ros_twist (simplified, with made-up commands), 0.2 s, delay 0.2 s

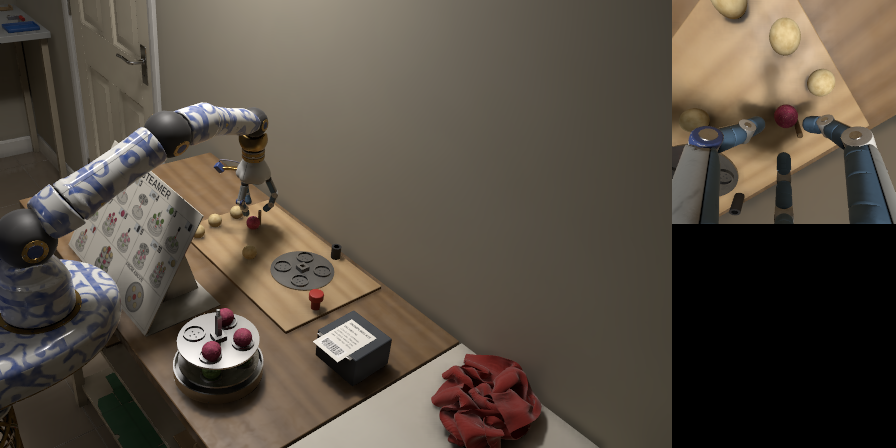R 672 140 944, 4 1 -100, 94 35 5, 50, tips 0 -33 146, 28 16 146, -29 16 147. Base. Camera -189 -1107 1861, 58 62 -53, 76 -64 9

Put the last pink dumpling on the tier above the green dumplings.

twist: {linear: {x: 0.000, y: 0.000, z: 0.000}, angular: {x: 0.00, y: 0.00, z: 0.00}}
gripper: {position: 0.049}
thumb: {thumb_x: 0.000, thumb_y: 0.000, thumb_z: 0.000}
index: {index_x: 0.000, index_y: 0.000, index_z: 0.000}
middle: {middle_x: 0.000, middle_y: 0.000, middle_z: 0.000}
cmd_vel: {linear: {x: 0.000, y: 0.000}, angular: {z: 0.00}}
